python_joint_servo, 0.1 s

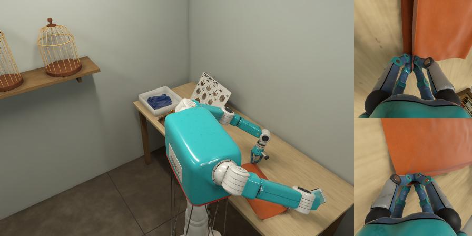R joints 62 35 -96 48 136 -65 -35, 464 -204 34, -31 50 -81, 79 61 7, 0, tips 0 -6 122, 6 0 124, 0 6 125, -8 0 125. L joints 62 20 -77 46 -93 78 -100, 480 158 30, -28 -3 -96, -67 -70 22, 0, tips 0 6 124, 8 0 124, 0 -7 124, -5 0 127. Torso joints 570. Base. Camera -420 -893 1353, 26 76 -59, 94 -34 -2
right.servo_j([1.082, 0.604, -1.667, 0.839, 2.376, -1.128, -0.617])
right.gripper.move(0.000)
right.move_thumb(0.000, -0.006, 0.122)
right.move_index(0.006, 0.000, 0.124)
right.move_middle(0.000, 0.006, 0.125)
right.move_ring(-0.008, 0.000, 0.125)
left.servo_j([1.078, 0.343, -1.349, 0.796, -1.621, 1.366, -1.738])
left.gripper.move(0.000)
left.move_thumb(0.000, 0.006, 0.124)
left.move_index(0.008, 0.000, 0.124)
left.move_middle(0.000, -0.007, 0.124)
left.move_ring(-0.005, 0.000, 0.127)
torso.move(0.570)
base.move(0.000, 0.000, 0.000)

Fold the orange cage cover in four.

right.servo_j([1.078, 0.578, -1.662, 0.787, 2.377, -1.149, -0.634])
right.move_thumb(0.000, 0.015, 0.107)
right.move_index(-0.027, 0.000, 0.095)
right.move_middle(0.000, -0.029, 0.096)
right.move_ring(0.027, 0.000, 0.096)
left.servo_j([1.075, 0.326, -1.350, 0.764, -1.621, 1.360, -1.754])
left.move_thumb(0.000, -0.020, 0.106)
left.move_index(-0.025, 0.000, 0.096)
left.move_middle(0.000, 0.027, 0.096)
left.move_ring(0.035, 0.000, 0.095)
